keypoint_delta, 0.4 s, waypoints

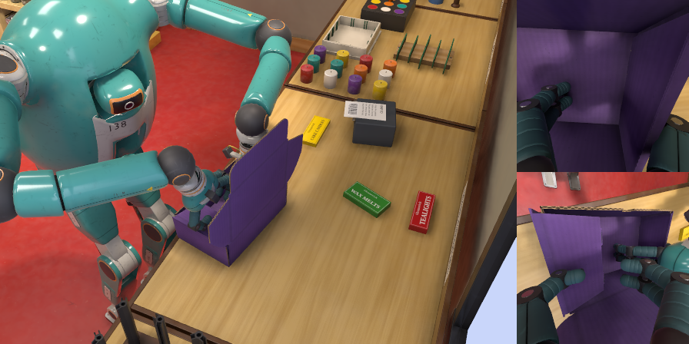R -98 837 780, 24 89 38, 51 -45 73, 44, tips 0 -31 130, 12 30 131, -12 30 131. L -15 915 887, 2 100 -5, 58 3 81, 90, tips 0 55 146, 12 -53 146, -12 -53 147. Base. Camera 933, 0 68 73, 100 1 0

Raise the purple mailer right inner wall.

R481474471500502501505494507t500496501i500500500m500499500 L498508499497497495515504520t500499500i500508502m500500500 B500500500
